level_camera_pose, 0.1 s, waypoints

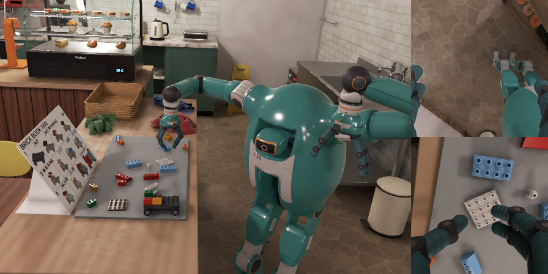R -125 704 1543, -2 100 -3, -93 -3 -36, 27, tips 0 -23 146, 12 22 146, -12 22 147. L 399 467 970, 0 100 0, -72 0 69, 126, tips 0 75 145, 12 -74 147, -12 -74 147. Base. Camera 807, 2 39 92, 100 -5 0
R469676636498600497407497464027t500500500i500500500m500500500 L600617492500600500428500569126t500500500i500500500m500500500 B500500500

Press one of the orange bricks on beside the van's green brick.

R476678656499600498400499492027t500501500m500499500 L600617493500600500428500569126
